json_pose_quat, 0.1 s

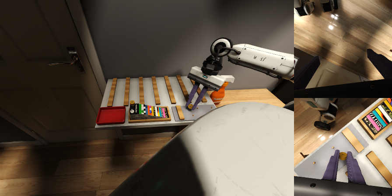R 268 -442 41, -3 30 -95, 99 10 1, 20. L 405 245 254, 0 0 -100, 0 100 0, 128. Base. Head -40 46. Camera 131 -52 458, 53 -45 -72, -65 -76 0
{"right": {"position": [0.268, -0.442, 0.041], "rotation": [0.110, -0.662, -0.735, -0.103], "gripper": 0.020}, "left": {"position": [0.405, 0.245, 0.254], "rotation": [0.000, 0.000, 1.000, 0.000], "gripper": 0.128}, "base": [0.000, 0.000, 0.000], "head": [-0.706, 0.801]}

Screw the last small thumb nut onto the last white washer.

{"right": {"position": [0.267, -0.443, 0.042], "rotation": [0.158, -0.697, -0.679, -0.166], "gripper": 0.013}}
